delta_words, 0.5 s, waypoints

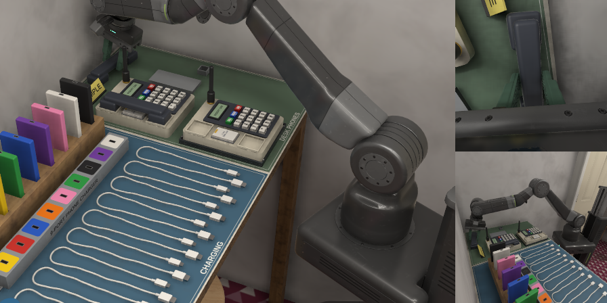R -255 984 1579, -21 97 12, -84 -24 48, 32. Base. Camera 1013, 2 63 78, 100 -3 0

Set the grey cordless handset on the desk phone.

R right 10 up 128 near 10 cw 3 close 9 B500500500
